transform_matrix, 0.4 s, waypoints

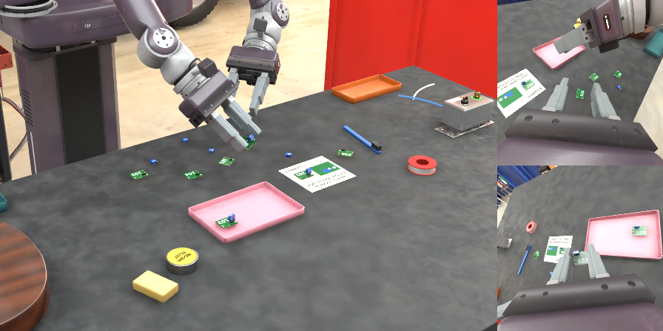R 652 -71 963, 67 36 -65, 22 -93 -29, 29. L 546 3 968, 45 -71 -54, -84 -54 1, 44. Camera 1608 -882 1585, -67 57 -48, 64 77 2
right matrix: 0.711 0.217 0.669 0.652 -0.053 -0.932 0.359 -0.071 0.701 -0.291 -0.651 0.963; gripper: 0.029
left matrix: 0.299 -0.842 0.450 0.546 -0.452 -0.540 -0.710 0.003 0.841 0.009 -0.541 0.968; gripper: 0.044

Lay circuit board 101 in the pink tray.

right matrix: 0.653 -0.035 0.757 0.726 -0.063 -0.998 0.009 -0.120 0.755 -0.054 -0.654 0.915; gripper: 0.000
left matrix: 0.298 -0.842 0.449 0.546 -0.452 -0.539 -0.711 0.003 0.841 0.009 -0.541 0.968
